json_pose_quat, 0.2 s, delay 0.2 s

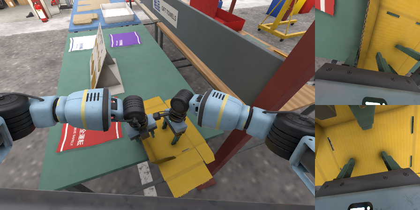R 480 -33 816, -9 17 -98, 88 48 0, 80. L 444 69 839, 6 -12 -99, 46 -88 13, 52. Base. Camera 142 4 1395, 67 3 -75, 5 -100 0
{"right": {"position": [0.480, -0.033, 0.816], "rotation": [0.085, -0.508, -0.855, -0.052], "gripper": 0.080}, "left": {"position": [0.444, 0.069, 0.839], "rotation": [0.066, 0.968, 0.241, 0.013], "gripper": 0.052}, "base": [0.000, 0.000, 0.000]}

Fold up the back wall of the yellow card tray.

{"right": {"position": [0.477, -0.033, 0.806], "rotation": [0.088, -0.506, -0.856, -0.052]}, "left": {"position": [0.445, 0.069, 0.839], "gripper": 0.048}}
